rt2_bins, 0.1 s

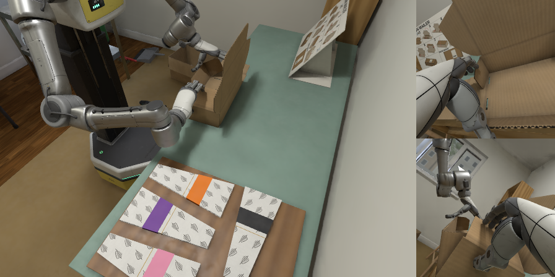R 575 -126 896, -4 76 -65, -3 65 76, 71, tips 11 6 134, 25 93 136, 6 93 135, -11 94 131. L 539 125 849, 19 -11 -97, -90 -42 -13, 104, tips 6 39 114, 25 -142 112, 6 -142 112, -11 -143 108. Base. Camera 947 -753 1525, -29 58 -76, 90 44 0

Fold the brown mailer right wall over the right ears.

0 128 128 128 128 128 128 85 128 128 128 128 128 128 128 128 128 128 128 128 129 126 128 127 129 134 0 128 128 128 128 128 128 128 128 128 128 128 128 128 128 128
